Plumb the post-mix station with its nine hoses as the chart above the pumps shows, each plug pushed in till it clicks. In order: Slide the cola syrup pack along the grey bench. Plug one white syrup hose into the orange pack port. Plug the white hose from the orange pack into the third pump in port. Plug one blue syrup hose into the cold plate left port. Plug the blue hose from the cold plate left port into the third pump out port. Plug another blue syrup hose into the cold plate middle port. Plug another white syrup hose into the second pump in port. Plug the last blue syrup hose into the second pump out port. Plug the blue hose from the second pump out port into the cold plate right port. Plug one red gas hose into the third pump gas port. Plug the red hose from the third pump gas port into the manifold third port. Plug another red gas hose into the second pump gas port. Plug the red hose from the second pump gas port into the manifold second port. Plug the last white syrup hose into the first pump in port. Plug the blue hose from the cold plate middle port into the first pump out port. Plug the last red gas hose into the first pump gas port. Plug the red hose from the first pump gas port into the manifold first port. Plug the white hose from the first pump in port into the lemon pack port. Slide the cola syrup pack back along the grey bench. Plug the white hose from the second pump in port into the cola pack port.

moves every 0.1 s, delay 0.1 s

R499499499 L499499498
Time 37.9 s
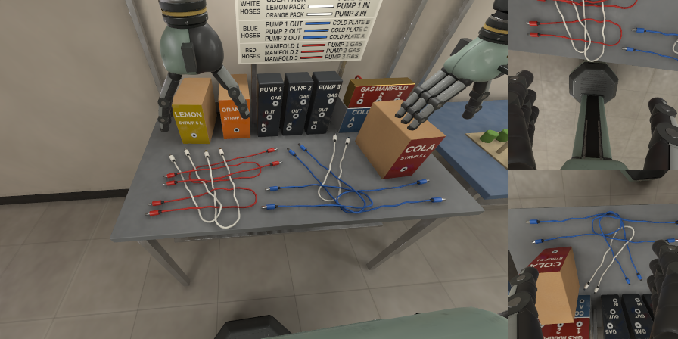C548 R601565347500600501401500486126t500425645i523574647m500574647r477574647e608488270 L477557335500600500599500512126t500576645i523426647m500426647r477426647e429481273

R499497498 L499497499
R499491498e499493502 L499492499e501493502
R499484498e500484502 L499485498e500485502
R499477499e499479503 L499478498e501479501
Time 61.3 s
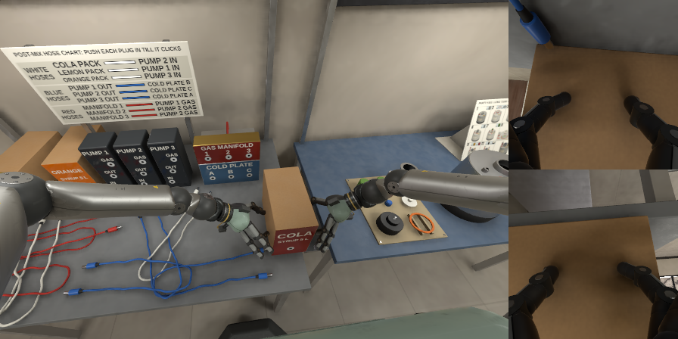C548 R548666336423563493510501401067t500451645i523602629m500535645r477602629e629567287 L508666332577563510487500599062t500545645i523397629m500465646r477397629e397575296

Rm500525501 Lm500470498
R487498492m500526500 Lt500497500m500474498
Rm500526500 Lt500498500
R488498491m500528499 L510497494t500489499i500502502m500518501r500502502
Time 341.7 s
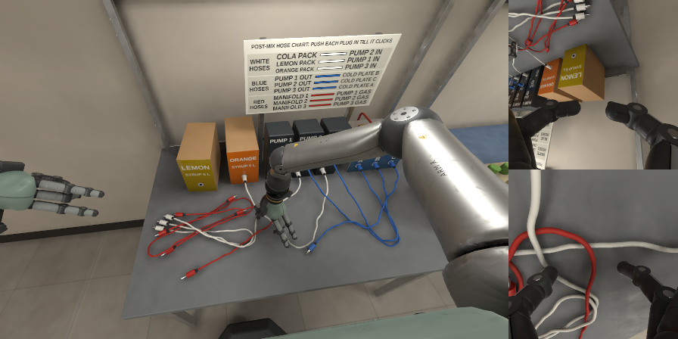C548 R514680340490598486571497430069t500449644i523602629m500536647r477602629e574562326 L390602325531574560411500546025t500522629i523399630m500479630r477399631e357549208

Rt500511501
Rt500512501
Rt500513501
Rt500512500
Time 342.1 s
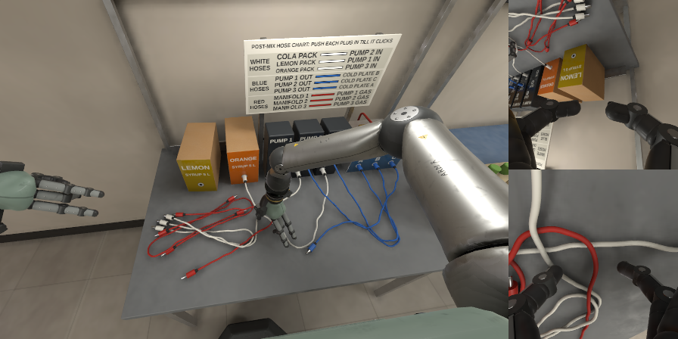C548 R513679341489598486571498430063t500456645i523602629m500536647r477602629e574562326 L390602325531574560411500546025t500522629i523399630m500479630r477399631e357549208

Rt500511500
R503503497t500510499
Rt500509499
Rt500508499
hold
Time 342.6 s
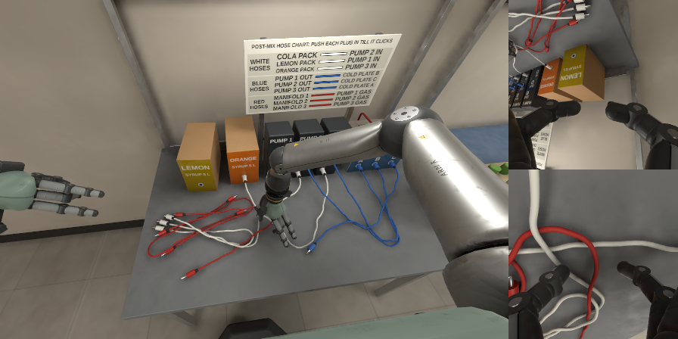C548 R513679341489598486571498430055t500464645i523602629m500536647r477602629e574562326 L390602325531574560411500546025t500522629i523399630m500479630r477399631e357549208

hold
R503500497
R503496497t500504500
R502491498t500502500e497491501
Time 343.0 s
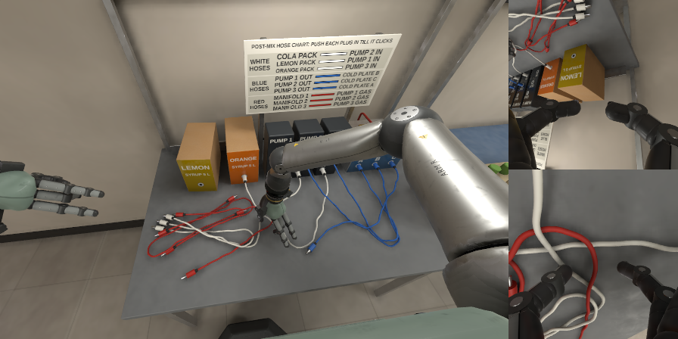C548 R514679340490598486571497430051t500467645i523602629m500536647r477602629e574562326 L390602325531574560411500546025t500522629i523399630m500479630r477399631e357549208

R501487499t500499500
R501487499t500495500
R501488499t500494500
R501491500
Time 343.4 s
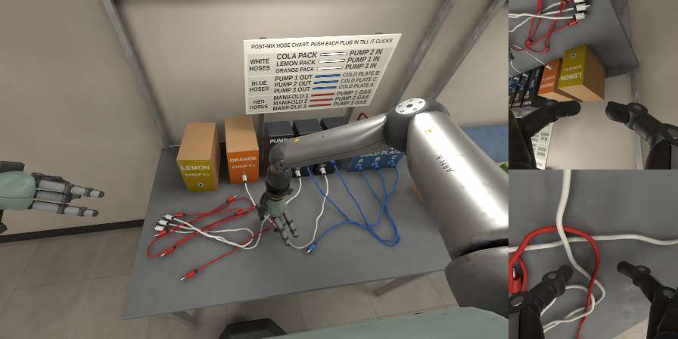C548 R514674340490598485571497430052t500466645i523602629m500536647r477602629e575558326 L390602325531574560411500546025t500522629i523399630m500479630r477399631e357549207

R501495499
hold
hold
hold
R502502497500498500500t500503500m500496500
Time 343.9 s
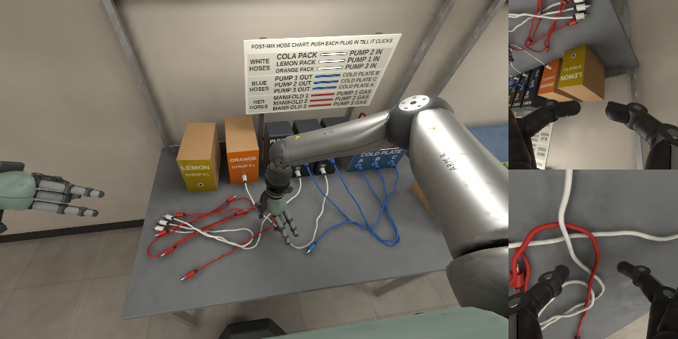C548 R514673340490598485571496430056t500463645i523602629m500536647r477602629e575556326 L390602325531574560411500546025t500522629i523399630m500479630r477399631e357549207

R503504495t500507500m500493500
R503505494500498500500t500510500m500490500
R503505495500498500500t500512500m500489500
R503503496t500512500m500489500
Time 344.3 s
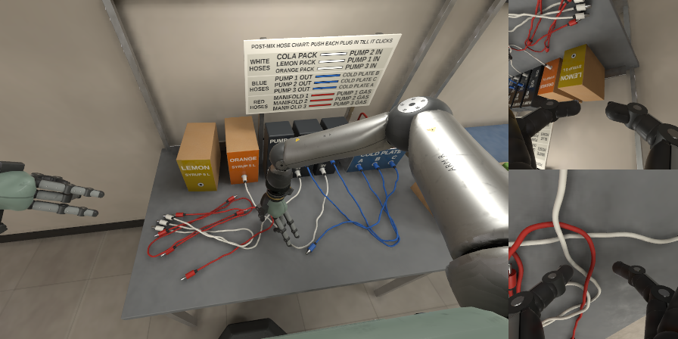C548 R514674338491598485573496432042t500469645i523602629m500528647r477602629e575557326 L390602325531574560411500546025t500522629i523399630m500479630r477399631e357549207

Rt500508498i500498501m500486496r500498502
Rt500500501i500500499m500499500r500501500
Rt500501500i500501499m500499500
Rt500504499i500501499m500496499r500501500
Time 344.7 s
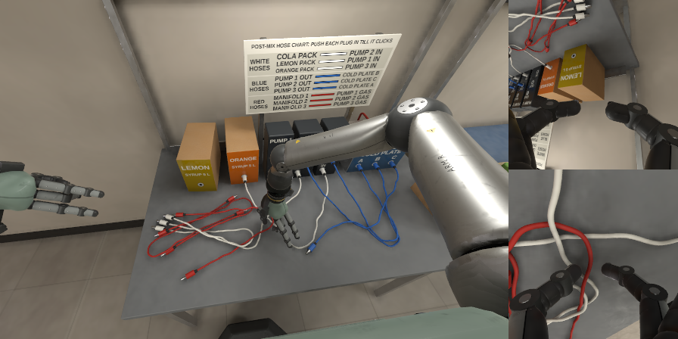C548 R515675338491598485574496432024t500477644i523601630m500518645r477602629e575558326 L390602325531574560411500546025t500522629i523399630m500479630r477399631e357549207

Rt500518493i500499501m500475489r500495504
Rt500502501i500500501m500501501r500499500
Rt500506498i500499501m500493498r500499500
Rt500493503i500501500m500514506r500504496
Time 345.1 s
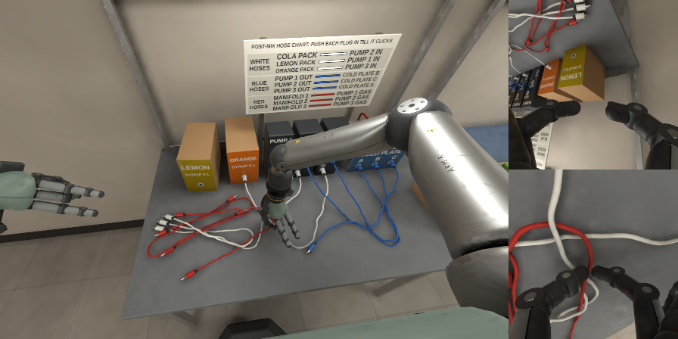C548 R515675338491598485574496432006t500485643i523602629m500508643r477598634e575558326 L390602325531574560411500546025t500522629i523399630m500479630r477399631e357549207

R501503499t500495502r500507494
R501507499m500509503
R502509499r500504496
R502509500
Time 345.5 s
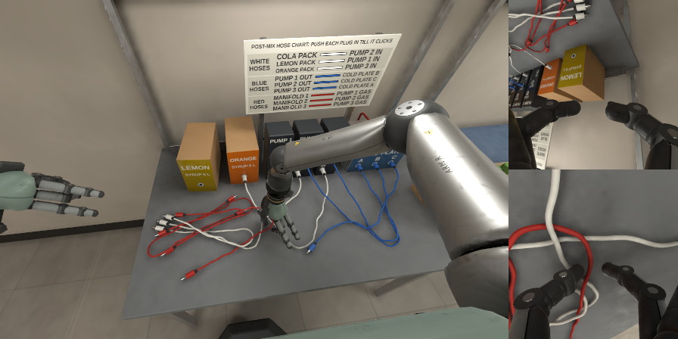C548 R515677338491598485574496432021t500480645i523603629m500518647r477602629e575559326 L390602325531574560411500546025t500522629i523399630m500479630r477399631e357549207

R502509499
R501508499r500501499
R501504499
hold
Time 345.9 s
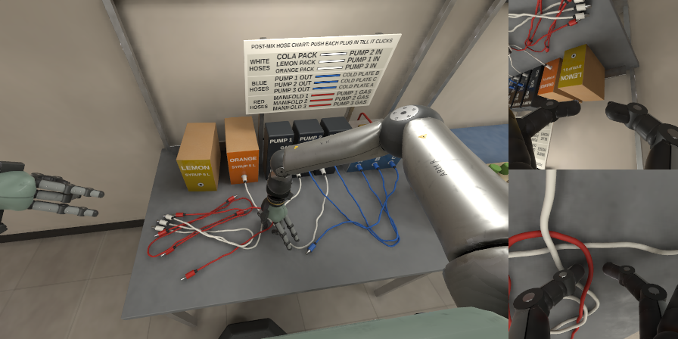C548 R515680338491598485574496432021t500481644i523603629m500519647r477602629e574561326 L390602325531574560411500546025t500522629i523399630m500479630r477399631e357549208

hold
Rt500498501
Rt500500501m500498500
Rt500504501m500495500
hold
Rt500504500m500495500
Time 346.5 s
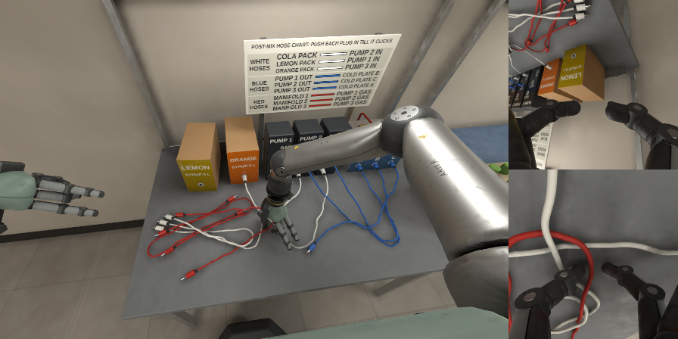C548 R515680338491598485574497432017t500482645i523603629m500516647r477603629e575561326 L390602325531574560411500546025t500522629i523399630m500479630r477399631e357549208

Rt500505500m500495500
Rt500505500m500495500
Rt500505500m500495500
Rt500505500m500495500
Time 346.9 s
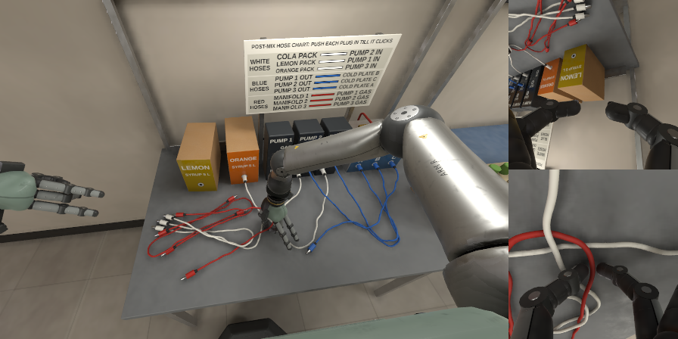C548 R515680338491598485574497432007t500486645i523603629m500511647r477603629e575561326 L390602325531574560411500546025t500522629i523399630m500479630r477399631e357549208

Rt500505500m500495500
Rt500505500m500494500
Rt500506499m500493499
Rt500508497m500488495r500499501
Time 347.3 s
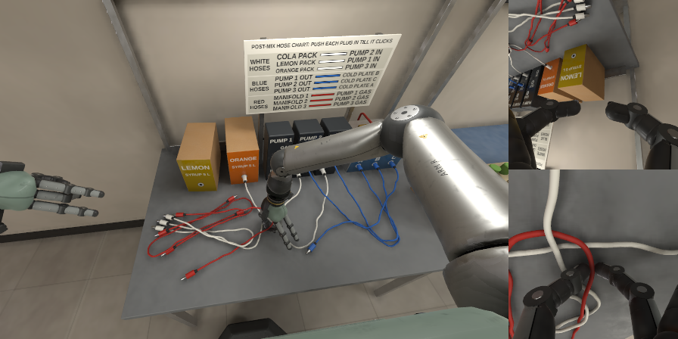C548 R515680338491598485574497432004t500487646i523603629m500509648r477603629e575561326 L390602325531574560411500546025t500522629i523399630m500479630r477399631e357549208

Rt500522489i500497503m500468481r500496504
Rt500534478i500494505m500454463r500494505
Rt500538474i500494505m500451456r500494505
Ri500494505r500494505
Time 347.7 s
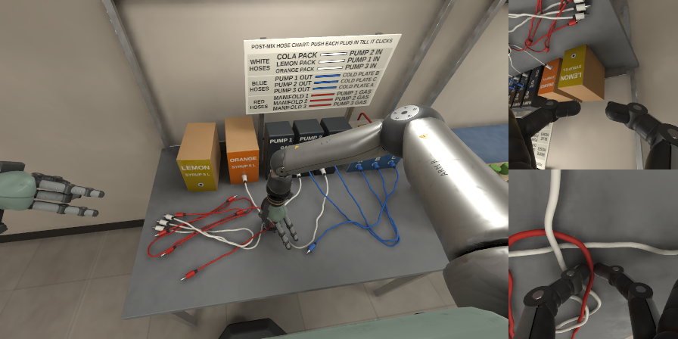C548 R515680338491598485574497432002t500488646i523599632m500507647r477599633e575561326 L390602325531574560411500546025t500522629i523399630m500479630r477399631e357549208

Ri500494505r500494505
Rt500536475i500494505m500452458r500493505
Ri500494504r500493505
Ri500496503
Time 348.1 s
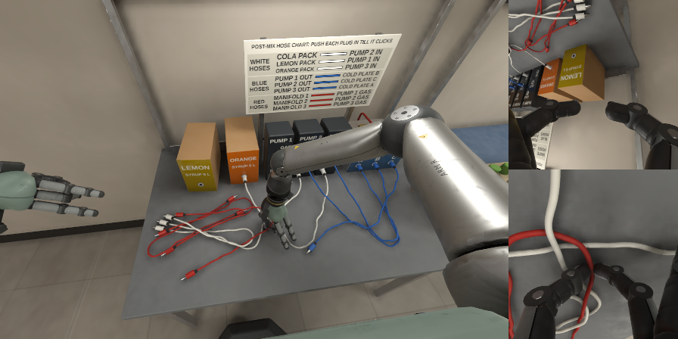C548 R515680338491598485573497432001t500488645i523592638m500507647r477591638e575561326 L390602325531574560411500546025t500522629i523399630m500479630r477399631e357549208

Ri500497502r500496503
R502501498i500497502
R501492497i500499501r500499500
R500481497i500499501r500501499
R497473498
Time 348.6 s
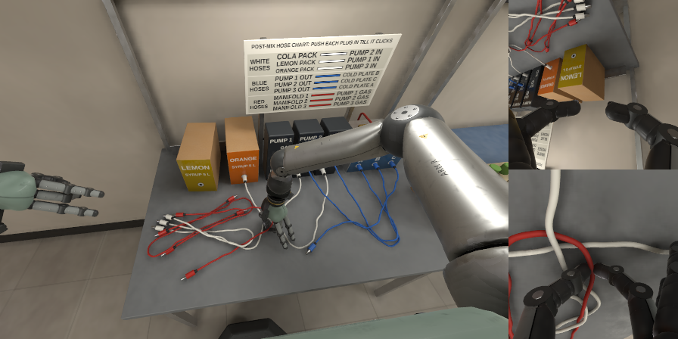C548 R515679337491598485574496432001t500489645i523588641m500507647r477587641e575560326 L390602325531574559411500546025t500522629i523399630m500479630r477399631e357549207

R497471497499500501500t500532480m500456466r500503498
R497470497499501501500t500527485i500498501m500462474r500501499
R496470497499501501500t500522489i500498501m500469482
R497471496498501502500t500520491i500499500m500472485r500503498
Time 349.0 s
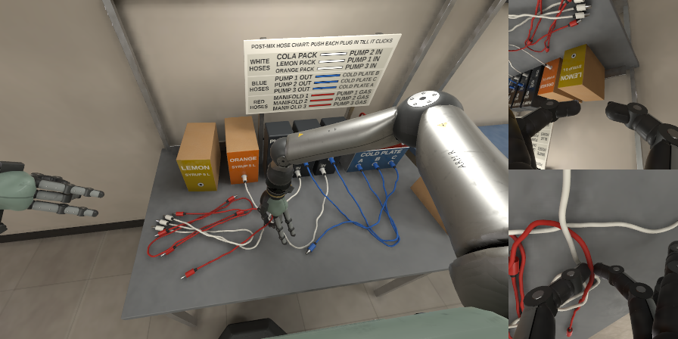C548 R513667337490598485573497432002t500488645i523587641m500507647r477584643e578553325 L390602325531574560411500546025t500522629i523399630m500479630r477399631e357549207

R496470496498502502500i500499501m500472484
R497470495498502502500t500520490i500498501r500506496e505482498
R496470496498502502500r500506496 Le499501502
R496470496498502502500t500522489i500501499m500469482
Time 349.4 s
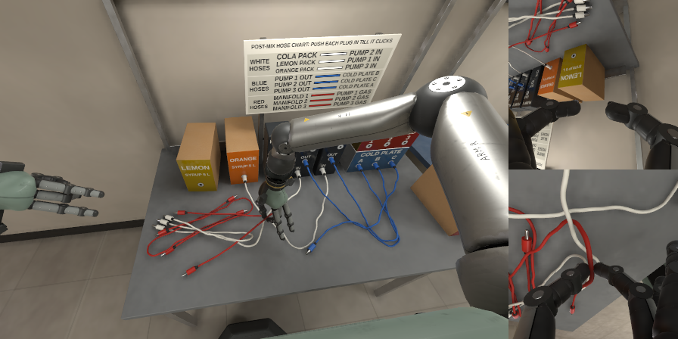C548 R511655335487598482571497430003t500488646i523586642m500507647r477583644e581547324 L390603325531574559411500546025t500522629i523399630m500479630r477399631e357549207

R496471495497501502500t500526486i500500499m500465477
R496470496498501502500t500529483i500499500m500461472
R497471496498502502500t500532480i500497501m500457467
R496470496498502502500t500535478i500495502m500454462
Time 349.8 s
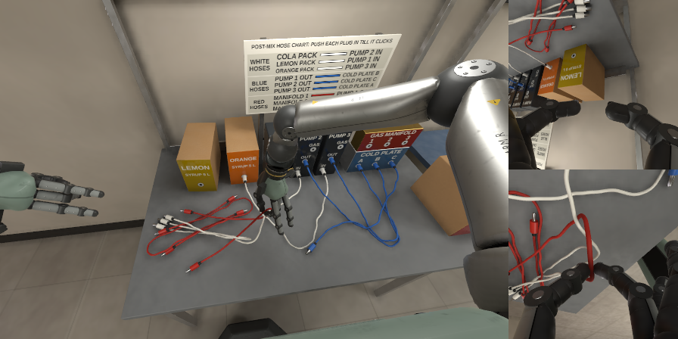C548 R509642334484597480570497429002t500488646i523584642m500507647r477583644e584541323 L390602325531574560411500546025t500522629i523399630m500479630r477399631e357549207

R496470495498502502500t500537475i500495502m500451457
R497474495498501502500i500496502e502486496
R498479497498501502500
R499488498
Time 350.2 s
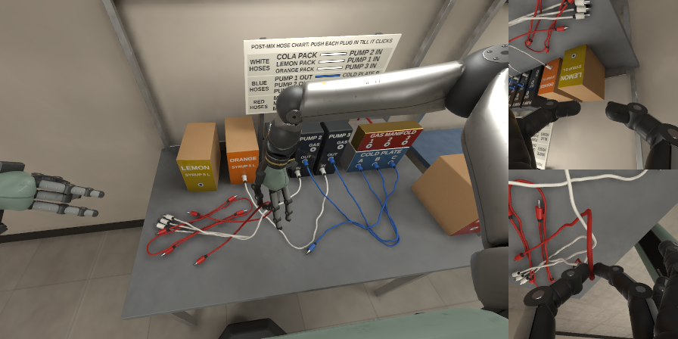C548 R507629332480596478568497427001t500488646i523579644m500507647r477583644e586535321 L390602325531574560411500546025t500522629i523399630m500479630r477399631e357549207

hold
hold
hold
hold
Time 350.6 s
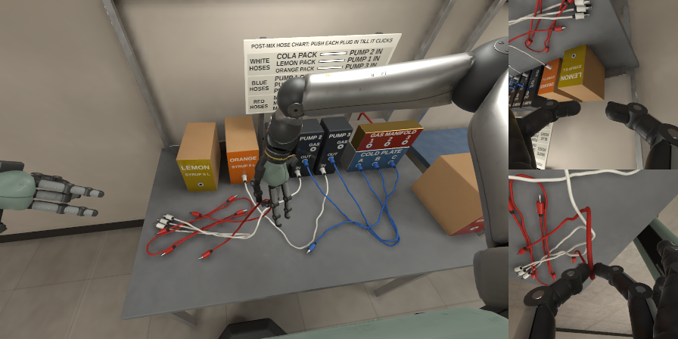C548 R506626332480595477568497426001t500488646i523578645m500507647r477583644e587533321 L390602325531574560411500546025t500522629i523399630m500479630r477399631e357549208

hold
R501490498
R501481497
R500476497
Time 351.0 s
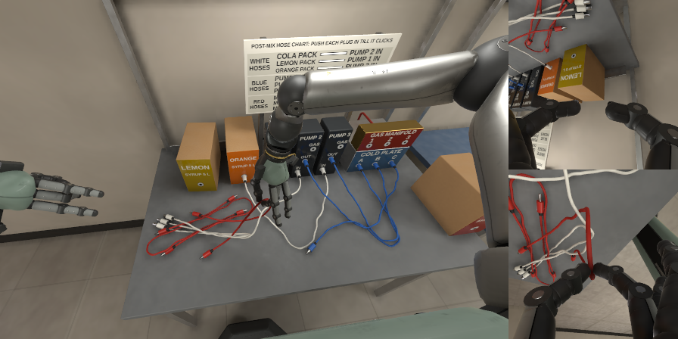C548 R506624331480595477568497426001t500488646i523578645m500507647r477583644e587532320 L390602325531574560411500546025t500522629i523399630m500479630r477399631e357549207

R500477497
R500476498499500501500
R501476498
R501476498498500501500
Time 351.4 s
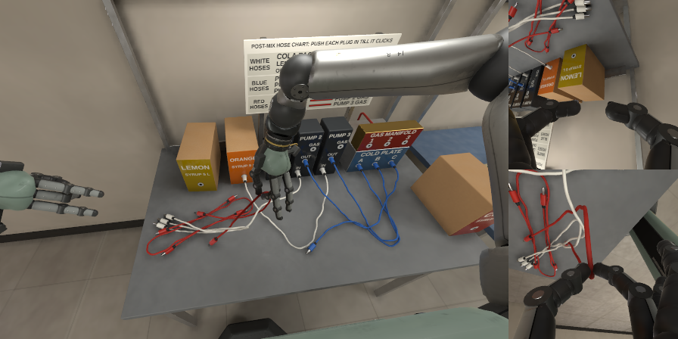C548 R506614331479595476568497426001t500488646i523578645m500507647r477583644e588528319 L390602325531574560411500546025t500522629i523399630m500479630r477399631e357549208

R501476498498500502500
R501477498498500503500
R501476498498500503500
R501477498497500503500
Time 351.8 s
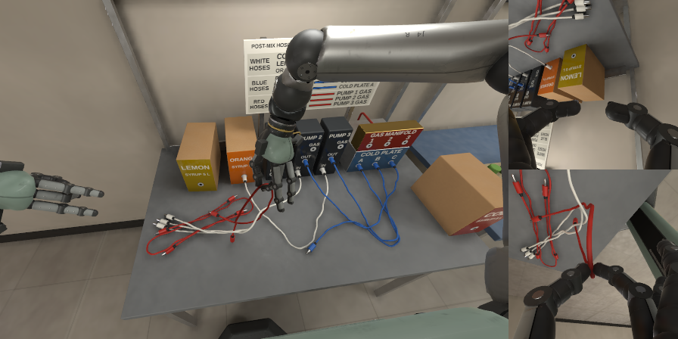C548 R506604330476593474568497426001t500488646i523578645m500507647r477583644e590524316 L390602325531574560411500546025t500522629i523399630m500479630r477399631e357549208

R500477498497500503500
R500479498497500503500e502491496
R501481498497500503500
R502488498
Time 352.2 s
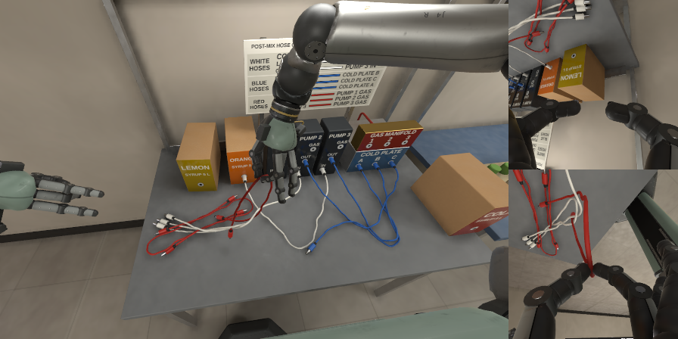C548 R505595330472591470568497427001t500488646i523578645m500507647r477583644e592521314 L390602325531574560411500546025t500522629i523399630m500479630r477399631e357549207

hold
hold
hold
hold
hold
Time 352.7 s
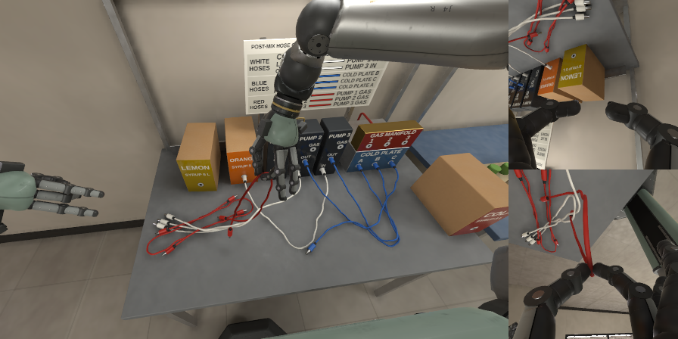C548 R505593330471591469568497427001t500488646i523578645m500507647r477583644e592520314 L390602325531574560411500546025t500522629i523399630m500479630r477399631e357549207

R501492498
R500485498
R500481497
R500481497499500501500
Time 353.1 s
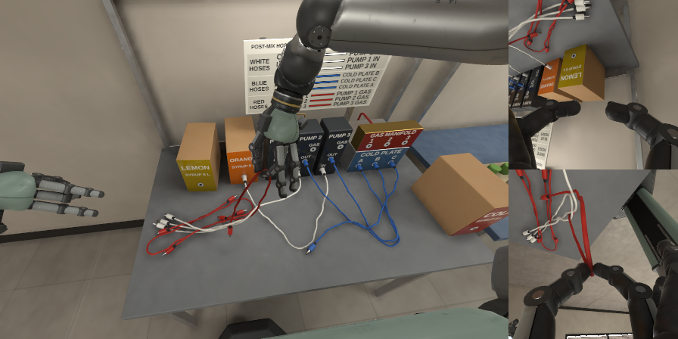C548 R505589329471591469568496427001t500488646i523578645m500507647r477583644e592518313 L390602325531574560411500546025t500522629i523399630m500479630r477399631e357549207

R500482498
R501482498498500502500e499488494
R501481497498500503500e501486492
R501481497498501503500e501489493
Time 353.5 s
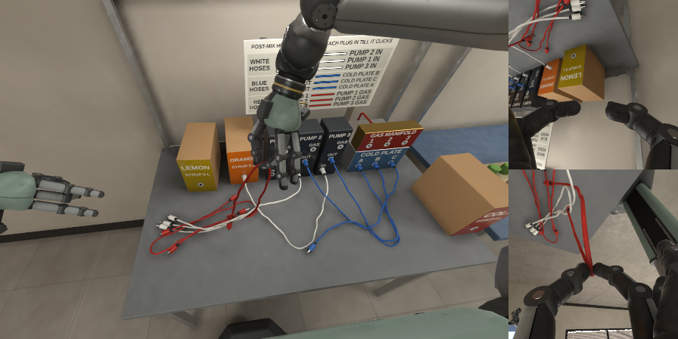C548 R505581329469589467568496427001t500488646i523578645m500507647r477583644e592514311 L390602325531574559411500546025t500522629i523399630m500479630r477399631e357549207

R502482498497501503500m500452458
R501482498497500503500
R501483498497500504500
R501485498497500504500
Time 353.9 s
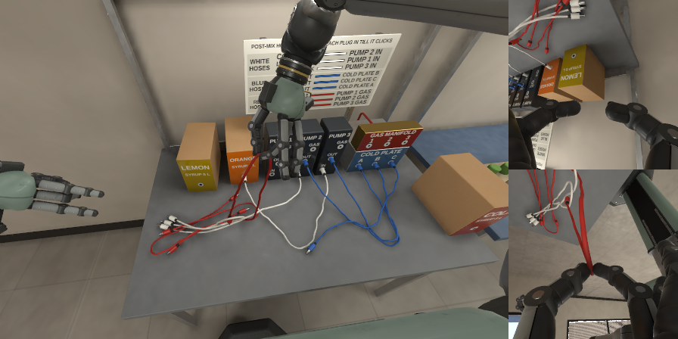C548 R504574328465587464568497426001t500488646i523578645m500506647r477583644e593511309 L390602325531574560411500546025t500522629i523399630m500479630r477399631e357549208

R501491499498500502500
R501496498
hold
hold
